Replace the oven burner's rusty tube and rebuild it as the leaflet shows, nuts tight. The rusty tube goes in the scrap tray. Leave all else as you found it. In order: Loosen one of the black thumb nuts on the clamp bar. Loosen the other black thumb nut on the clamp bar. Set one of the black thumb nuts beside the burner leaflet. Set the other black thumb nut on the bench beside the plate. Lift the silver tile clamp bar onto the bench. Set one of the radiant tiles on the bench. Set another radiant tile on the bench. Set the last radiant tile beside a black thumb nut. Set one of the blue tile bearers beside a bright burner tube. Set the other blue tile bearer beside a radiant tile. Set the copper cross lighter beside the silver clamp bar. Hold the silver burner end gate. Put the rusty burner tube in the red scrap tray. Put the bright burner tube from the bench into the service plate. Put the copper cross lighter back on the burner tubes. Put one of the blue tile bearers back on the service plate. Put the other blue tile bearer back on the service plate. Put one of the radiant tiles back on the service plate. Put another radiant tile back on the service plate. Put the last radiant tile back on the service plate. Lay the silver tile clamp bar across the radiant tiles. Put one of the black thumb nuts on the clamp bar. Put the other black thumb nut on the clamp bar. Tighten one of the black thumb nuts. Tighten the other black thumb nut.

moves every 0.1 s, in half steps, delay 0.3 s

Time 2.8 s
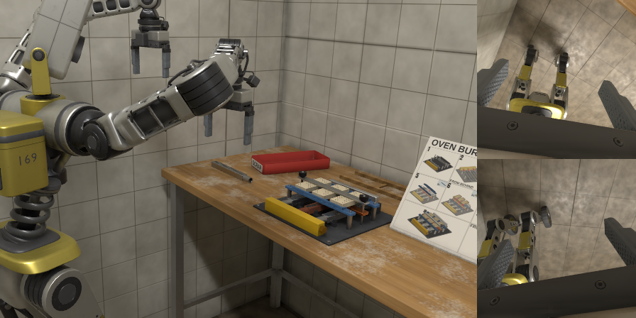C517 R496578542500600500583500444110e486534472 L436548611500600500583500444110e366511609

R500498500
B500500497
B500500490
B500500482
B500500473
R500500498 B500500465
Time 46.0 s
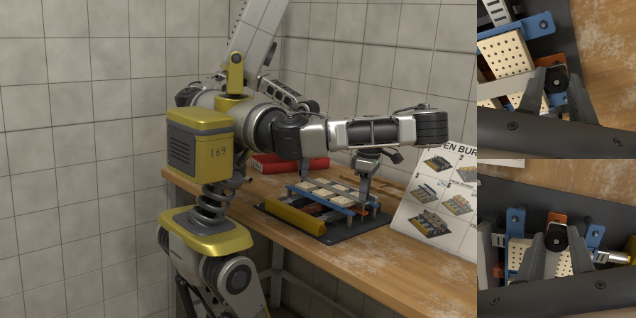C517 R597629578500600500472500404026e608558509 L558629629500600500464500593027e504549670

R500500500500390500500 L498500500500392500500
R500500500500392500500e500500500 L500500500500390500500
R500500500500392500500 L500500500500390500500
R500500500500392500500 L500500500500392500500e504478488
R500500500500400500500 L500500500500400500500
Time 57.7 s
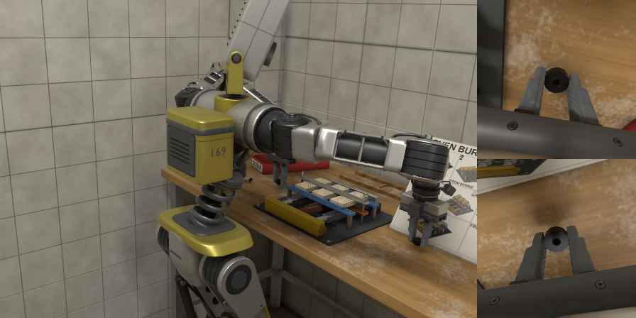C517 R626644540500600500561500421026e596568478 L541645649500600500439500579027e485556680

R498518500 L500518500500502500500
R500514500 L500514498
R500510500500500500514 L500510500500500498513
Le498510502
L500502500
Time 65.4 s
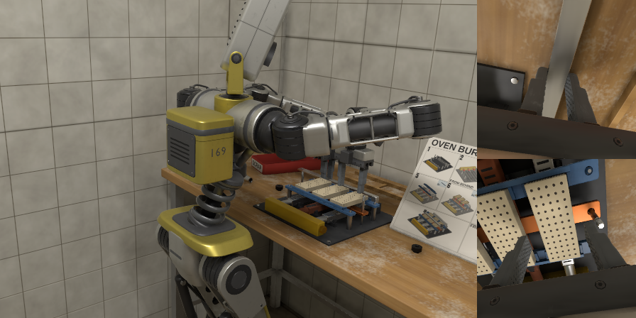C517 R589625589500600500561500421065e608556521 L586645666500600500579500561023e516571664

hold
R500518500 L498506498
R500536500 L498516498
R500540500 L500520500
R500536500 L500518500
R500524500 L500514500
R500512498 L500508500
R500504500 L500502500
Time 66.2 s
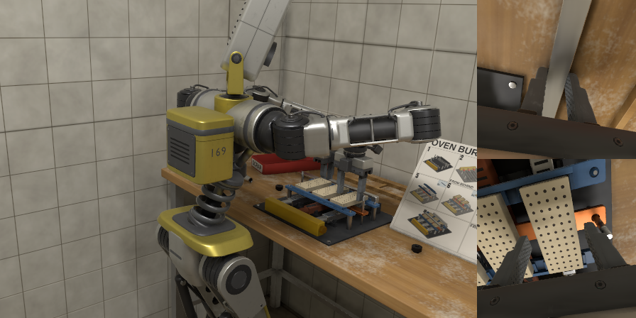C517 R589633589500600500561500421065e609560522 L586649666500600500579500561023e517573664

hold
R500500500
R500500500500500500460 L500500500500500500516
R500500500500500500460
R500500500500500500460
R500500500500500500490
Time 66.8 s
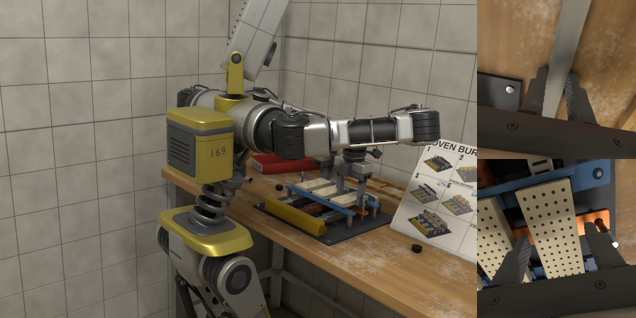C517 R589635589500600500561500421065e609561522 L586651666500600500579500561023e517574664

R500496500500500500490 L498498500
R500480500500500500490 L498482498500502500500
R500460498 L497466493500506500500
R502444488 L493462483500516500500
R506438477 L486468472500526500526
R519452454 L483472467500532500500
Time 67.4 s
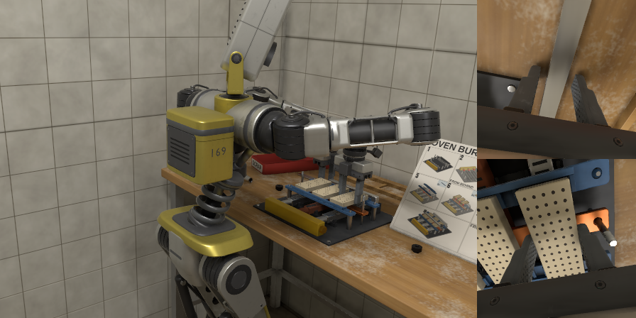C517 R589632589500600500561500421049e609559521 L586648666500600500580500560039e516572665

R532474434 L481474465500536500500
R541498419500500500500e485508411 L483474463500536500500
R544518414e480518408 L483474463500536500500
R541544421e478526418 L481474463500536502500
R535566433 L481474463498536502500
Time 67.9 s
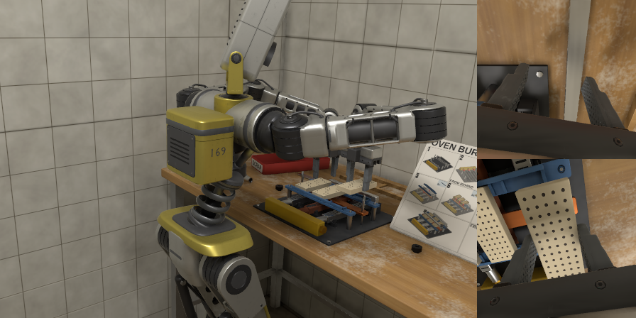C517 R594620577500600500561500421049e606556503 L582639658500600500593500535065e512566668

R528576448 L483476463498536500500
R520578461 L483478463500534500500
R512564474 L483478463500534500500
R506544487 L483478463500536502500
R503520496 L483480463500536502500
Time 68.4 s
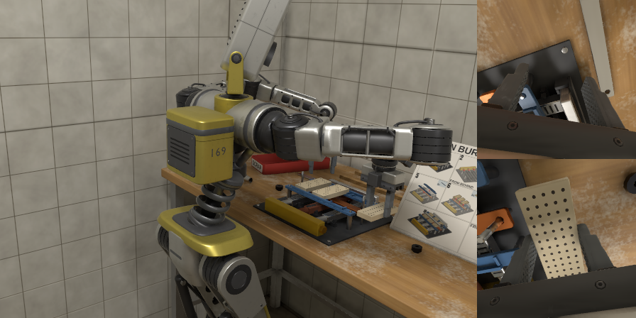C517 R604636558500600500561500421049e602565488 L577632647500600500600500501065e510561669

R500504500 L485480463500536500500
L485480463500536500500
L483480463500536500500
L484482461500536502500
L486484461500534502500e505484493
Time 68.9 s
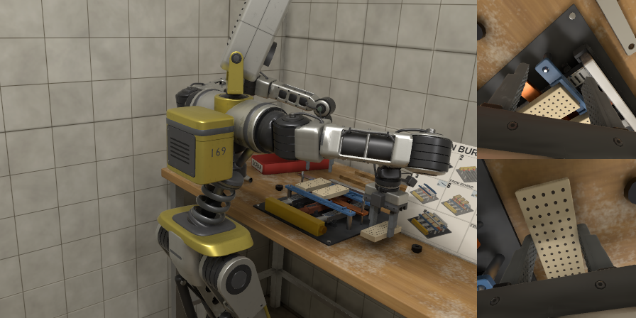C517 R605645556500600500561500421049e601567487 L572626637500600500594500467065e509558669

L486488461498534500500
L486494459498536500500
L490500460500536500500
L491506464500532500500
L492512472500522500500
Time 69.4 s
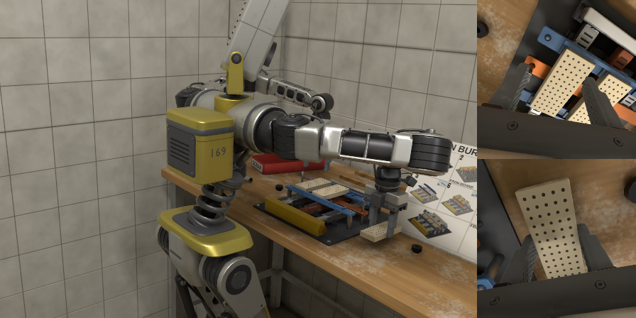C517 R605645555500600500561500421049e601567487 L568622626500600500578500437065e511555668

L493516481500514500500
L498512490500508500500
hold
hold
hold
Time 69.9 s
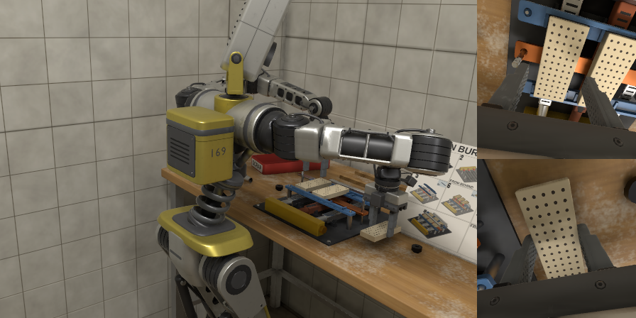C517 R605644556500600500561500421049e601567487 L566625618500600500561500421065e513557666

hold
hold
L500500502
hold
L500500502
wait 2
R500510500 L502520500
R500518500 L502540500
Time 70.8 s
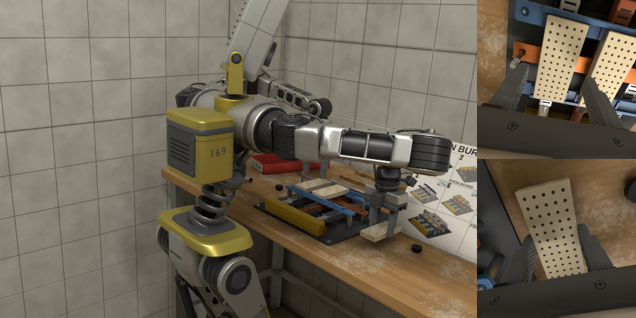C517 R605644556500600500561500421049e601567487 L566625618500600500561500421065e513557666

R502520500 L500542500
R502518500 L500536500
R500514498 L500524500
R500510498 L500514500
R500504500
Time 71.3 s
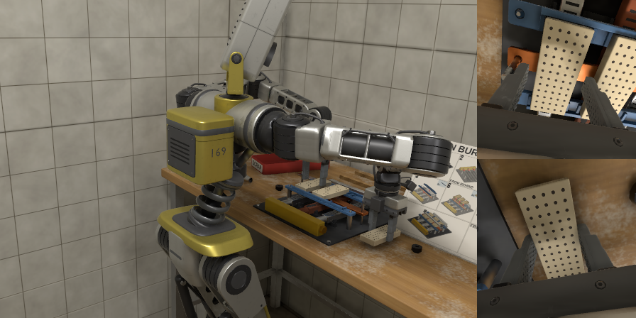C517 R605649556500600500561500421049e602568488 L566633619500600500561500421065e514561666

hold
hold
R500502500500500500516 L500500498500500500460
L500500500500500500460
L500500500500500500460
L500500500500500500490
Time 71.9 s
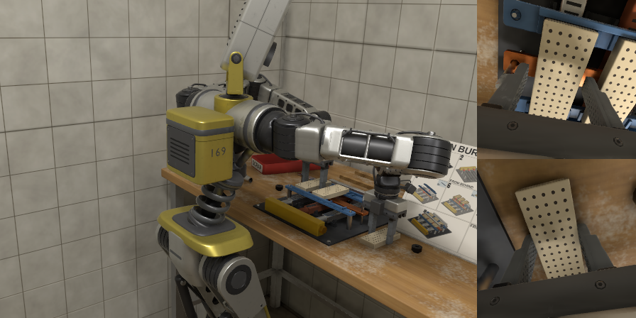C517 R605650555500600500561500421050e602569488 L566635619500600500561500421065e515562666

R500496500 L500496500500500500490
R500482500 L500480500500500500490
R498462502 L502462502
R490442511e498474498 L503448507
R480428523 L503444517500500502500
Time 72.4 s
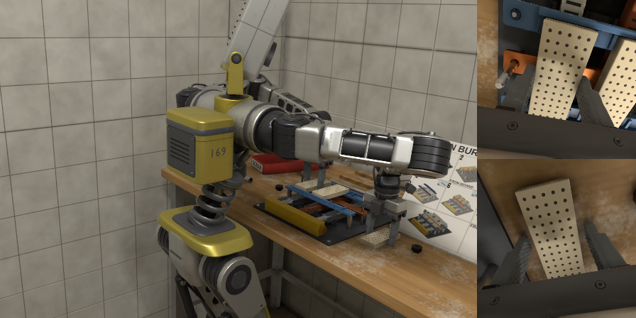C517 R605648556500600500561500421065e602568488 L566633619500600500561500421049e514561666

R468428540 L494454538
R459434554 L479474555
R455446568 L468490574
R452458574500500500500 L461502585e431502540
R451470579 L458514589e430504536
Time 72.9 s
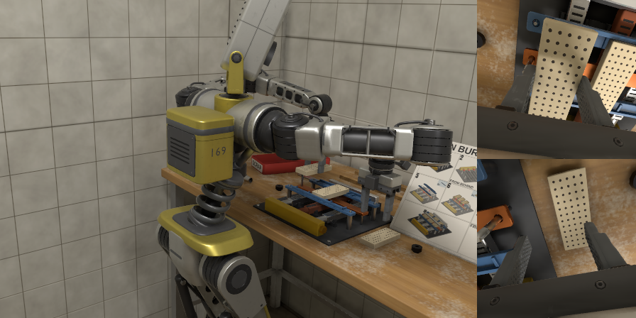C517 R599630564500600500561500421065e604561493 L565621626500600500561500421049e508556670

R453478584 L460522587e435514530
R456486586 L465532586e439518525
R458494587 L465542582e444518520
R461502581 L467548580500500500500
R464506573e489494581 L468550576
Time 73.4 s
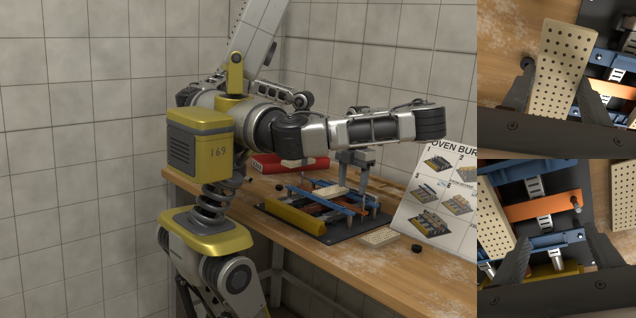C517 R586622586500600500561499421065e608555519 L554626650499600500561500421049e489559679

R475512555 L471550572
R487516532 L474548565
R494512513 L483542544
L492532523
L496516512
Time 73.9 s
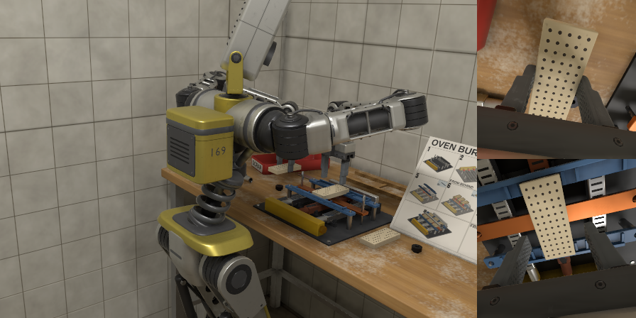C517 R578625603500600499561500421065e606555539 L546640671499600499561500421049e477565682

hold
hold
L500498498
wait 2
L500498498
hold
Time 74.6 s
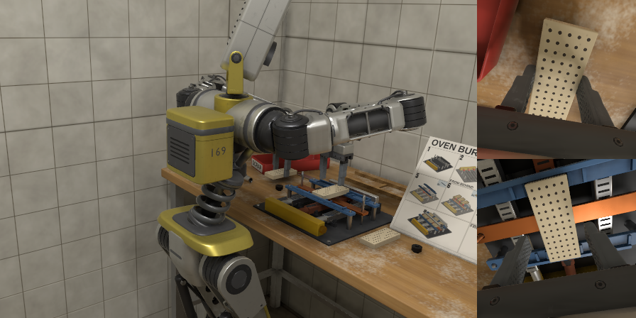C517 R577625604500600500561500421065e606555539 L544645674499600500561500421049e477567683

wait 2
R500520500 L500508500
R502538500 L500518500
R502540500 L500522500
R500534500 L500518500
R500524498 L500514500500500498500
R500514498 L500510500
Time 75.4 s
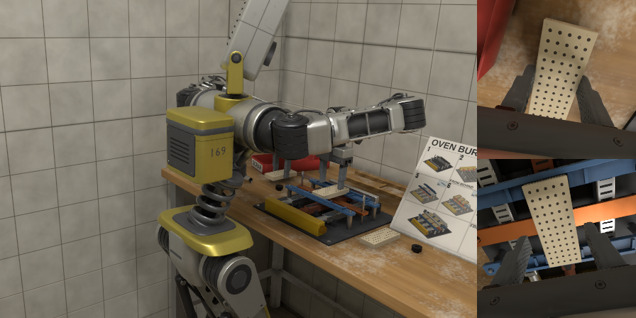C517 R578630604500600500561500421065e606559540 L544647674499600500561500421049e477569683

hold
hold
R500500500500500500460 L500500500500500500516
R500500500500500500460
R500500500500500500460
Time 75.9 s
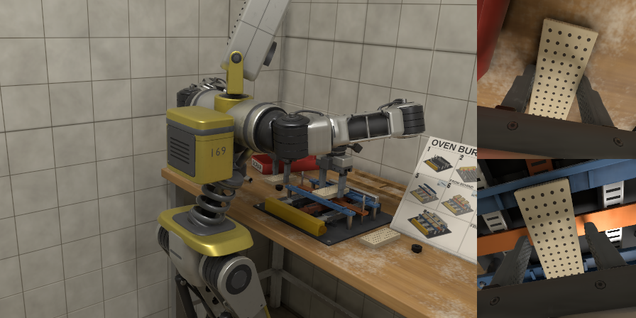C517 R578635604500600500561500421065e606561540 L544650674500600500561500421049e477570683

R500500500500500500490
R500496500500500500490 L500496500
R500480500500500500490 L500480500
R503462496500502500500 L503462496500498500500
R509458479500512500500 L511458483500488500500
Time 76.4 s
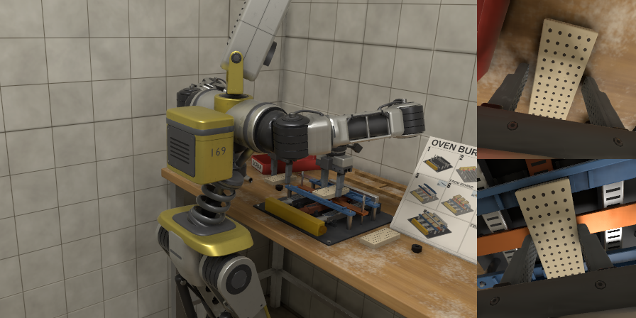C517 R578635604500600500561500421049e606560540 L544650674500600500561500421065e477570683

R520462461500524498500 L521464469500478500500
R528468448500532498500 L531468456500470500500
R532474440500534500500 L536474449500464502474
R530482436500536500500e504490424 L537476447500464502500
R528486434500536500500e497488427 L536474449500464500500
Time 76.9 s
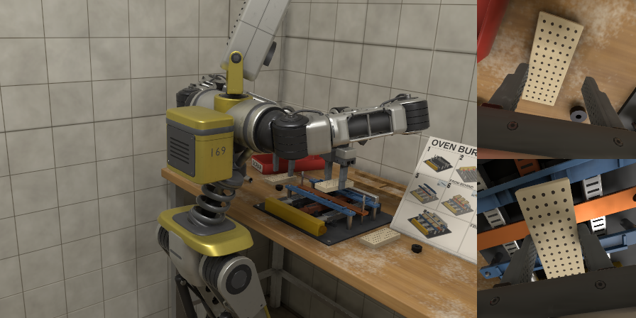C517 R581626598501600500551500414049e608555530 L548641669500600500570500429065e480566682

R527490433500536500500 L534474449500464498500e545480485
R527494433500536500500 L534476449500462500500
R527500431498536500500 L534478451500462500500
R527504433498538500500 L534482451500464500500
R526508437500538500500 L536486453500464500500
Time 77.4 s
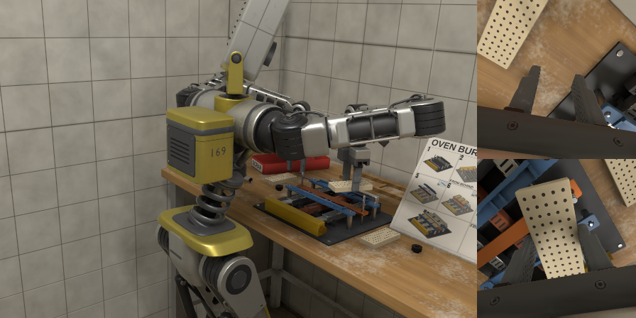C517 R589621579501600501518501402049e607554508 L558634655500600500590500457039e493562678

R528512439500536500500 L536490453500462500500
R528518439498536500500 L536492453500462500500
R528522439498536500500 L538494453500464498500
R528528439500536500500 L538494453500464498500
R530532440500536500500 L538492453498464500500
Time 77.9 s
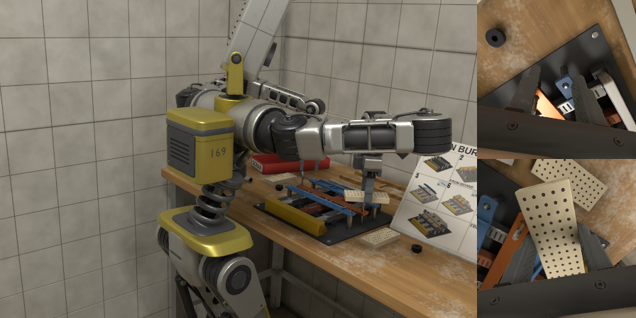C517 R596624562501600500482500402049e601560488 L567630641499600500600501492039e506560672

R532536440500536500500 L538490453498464500500
R532536440500536500500 L538490451500464500500
R532536440500536500500 L536488449500464500500
R533532440500536500500 L536488449500464498500
R531532444500536500500 L534492451500464498500
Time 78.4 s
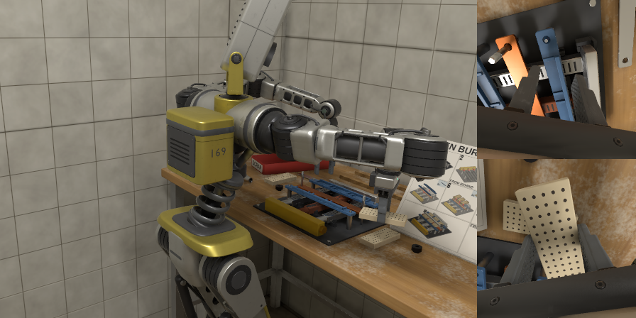C517 R605633545501600500449500414049e592567473 L578627628500600500596500527039e518560662

R526530447500532500500 L530494452500466500500
R521528459500524500500 L524502461500476500500
R512524474500516500500 L516508474500484500500
R506514489 L506508489
hold
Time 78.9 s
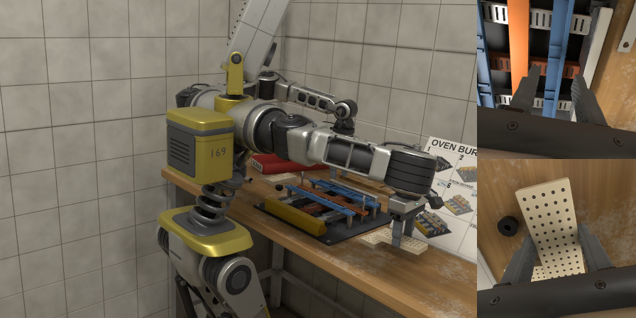C517 R613642529500600500424500435049e584571465 L587625614500600500582500557039e527559651

hold
hold
hold
hold
L500500502
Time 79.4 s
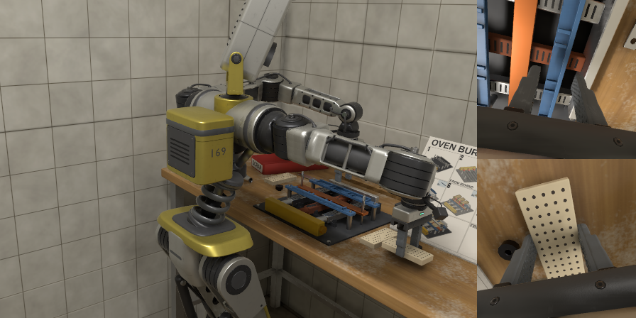C517 R614645527500600500421500439049e583571464 L588626612500600500579500561039e528560650

hold
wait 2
L500512500
R500500500 L502526500e503504496
R500510500 L502536500e505508495
R500518500 L502538500e502516498
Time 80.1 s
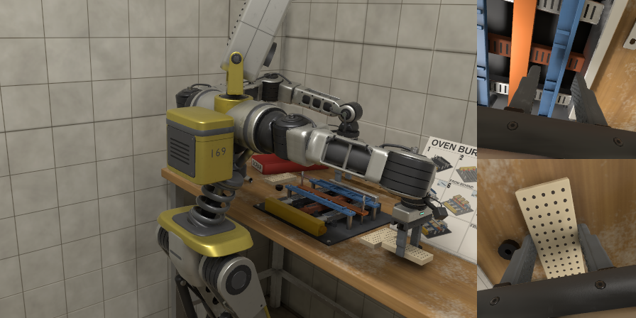C517 R614644527500600500421500439049e583571464 L588627612500600500579500561039e528560650

R500520500 L500534500e502522500
R500518500 L500524500
R500514500 L500516500
R500508500 L500510500
hold
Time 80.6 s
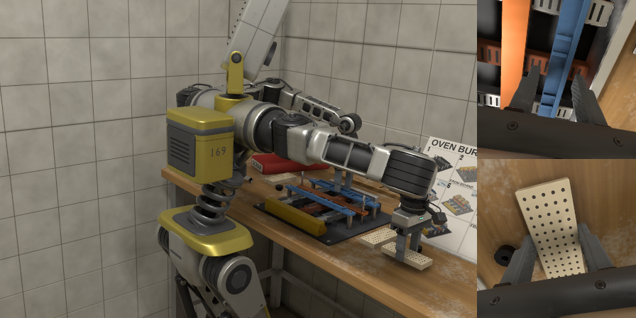C517 R614649527500600500421500439049e585570465 L589636612500600500579500561039e529564649

hold
R500502500500502500516 L500500500500498500461
hold
hold
hold
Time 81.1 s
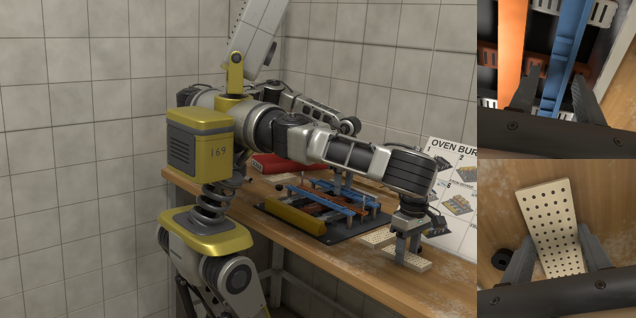C517 R614650527500600500421500439049e585570465 L589638612500600500579500561025e529565649

R500496500 L500496500
R500482500 L500480500
R498466502 L498460502
R488458514 L484450512
R475460533500498500474 L468448525502502500500
R461464555 L443456540
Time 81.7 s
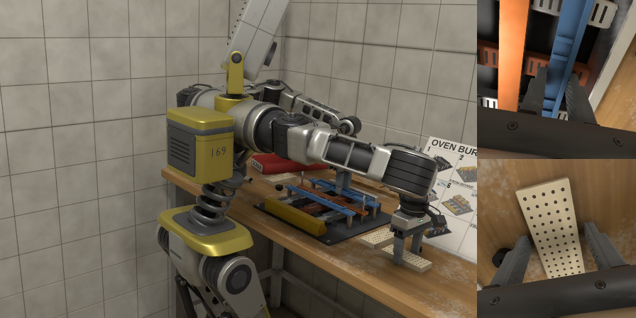C517 R614647527500600500421500439065e584570465 L589635612499600500579500562023e529563650

R453468572 L424464547
R445470579e550476554 L412472545e462482539
R443472578e551470565 L406478542e422476559
R446472577e550470572 L401486539e412482559
R443474578e548472580 L401492537498498500500e411490551
